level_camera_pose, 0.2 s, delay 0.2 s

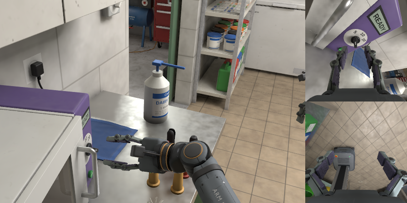R 590 591 982, 0 100 0, 93 0 38, 106. L -83 501 651, -85 27 45, 9 -77 64, 45. Camera 650, 2 48 88, 100 -3 0
R647648495500600500593500538106 L479625413415527545509423564045

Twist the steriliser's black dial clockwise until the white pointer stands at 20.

R648648495500600500593500538106 L479626413414527544509424564045
